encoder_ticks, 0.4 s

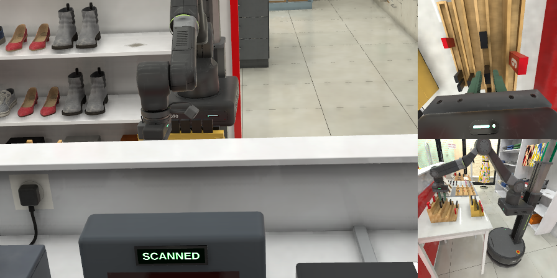R joints -4 59 52 0 69 -84, 727 -16 116, 0 0 -100, 100 -2 0, 26. Torso joints 475. Base. Camera 2020 252 751, -91 -10 -40, -9 99 -5
1999,2723,2637,2048,2831,1088,26,475,0,0,2048

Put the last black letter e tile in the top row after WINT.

1999,2724,2638,2048,2829,1087,7,475,0,0,2048
